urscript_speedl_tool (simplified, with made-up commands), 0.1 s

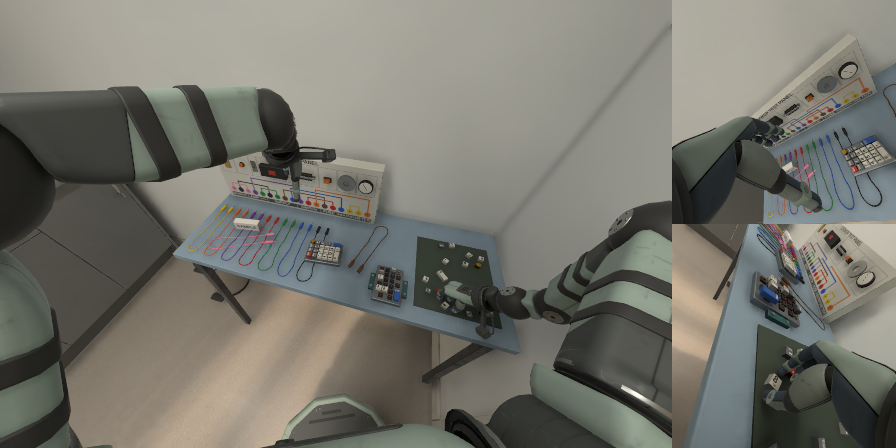R 334 665 284, -1 100 1, -60 -1 80, 14, tips 12 21 105, 12 58 105, 6 36 62, -8 34 55. L -94 323 429, 0 100 0, 13 0 -99, 81, tips 13 10 103, 18 -89 104, 3 -89 105, -11 -90 102. Base. Camera 684, 0 73 68, 100 0 0

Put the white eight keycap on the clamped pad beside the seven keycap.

right: speedl(in_tool([0.000, 0.000, 0.000, 0.00, 0.00, 0.00]), a=5)
right: rq_move(216)
right: set_thumb([0.000, 0.024, 0.000])
right: set_index([0.001, -0.019, 0.000])
right: set_middle([0.000, 0.000, 0.000])
right: set_ring([0.000, 0.000, 0.000])
left: speedl(in_tool([0.000, 0.000, 0.000, 0.00, 0.00, 0.00]), a=5)
left: rq_move(0)
left: set_thumb([0.000, 0.000, 0.000])
left: set_index([0.000, 0.000, 0.000])
left: set_middle([0.000, 0.000, 0.000])
left: set_ring([0.000, 0.000, 0.000])
set_base([0.000, 0.000, 0.00])
